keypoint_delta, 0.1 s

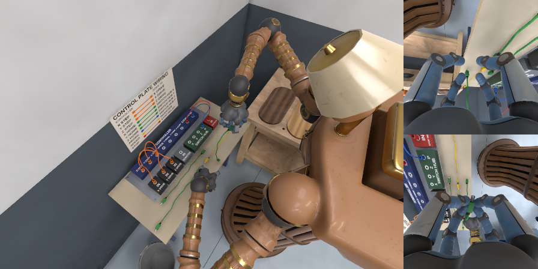R 144 850 589, 1 100 0, 16 0 -99, 13, tips 0 -16 176, 15 8 175, 3 17 175, -12 -8 174. L 27 1142 426, 18 86 47, -88 36 -33, 43, tips 0 31 179, 31 -1 179, 0 -31 179, -31 0 179. Base. Camera 1221, -1 84 54, 100 1 0

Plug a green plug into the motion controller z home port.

R499499500502500487498500512t502526481i463472468m492466474r529528476 L500500500497501499505498502t500501499i500500500m500500500r499500500 B500500500
